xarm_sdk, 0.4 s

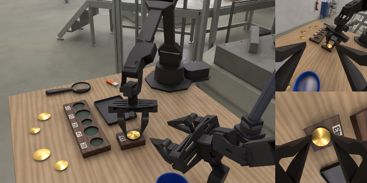R 336 -130 855, 4 15 -99, 95 -30 0, 42. L 321 64 1001, 45 -83 -32, -86 -50 11, 66. Camera 527 500 1400, -27 -82 -51, -95 31 0
right.set_servo_cartesian([335.7, -130.5, 854.7, -179.8, -9.0, 72.4])
right.set_gripper_position(540)
left.set_servo_cartesian([321.4, 64.2, 1000.6, 160.6, -70.1, -41.3])
left.set_gripper_position(850)

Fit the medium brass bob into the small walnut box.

right.set_servo_cartesian([335.8, -130.1, 854.8, -179.8, -9.0, 72.4])
right.set_gripper_position(733)
left.set_servo_cartesian([321.6, 64.1, 1000.8, 160.7, -70.1, -41.4])
